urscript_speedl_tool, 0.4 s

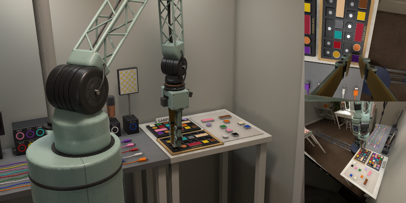R 72 741 1658, 0 100 0, 36 0 -93, 27. Base. Camera 795, -1 32 95, 100 4 0

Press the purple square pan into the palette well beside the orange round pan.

speedl(in_tool([-0.002, 0.001, 0.034, 0.00, 0.00, 0.00]), a=5)
rq_move(228)
set_base([0.000, 0.000, 0.000])
